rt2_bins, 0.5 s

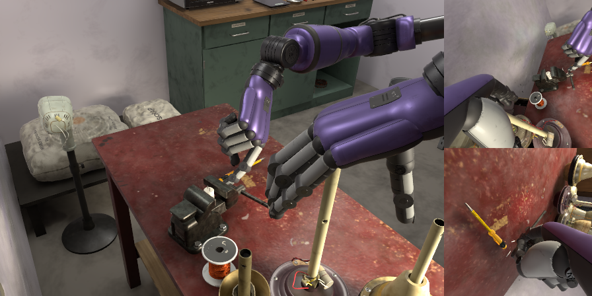R 976 67 103, 80 20 -57, -49 76 -42, 0, tips 57 137 165, 50 192 212, 9 71 112, -17 66 103, -38 66 95. L 645 459 309, -1 0 -100, -100 0 1, 168, tips 26 19 216, 37 -183 218, 7 -183 219, -22 -184 213, -49 -181 180. Camera 719 992 746, 20 -81 -55, -97 -25 1

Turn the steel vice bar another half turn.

0 61 133 137 128 128 128 255 128 128 128 129 128 128 128 128 128 128 128 128 128 128 128 128 128 128 128 128 128 0 128 128 128 128 128 128 128 128 128 128 128 128 128 128 128
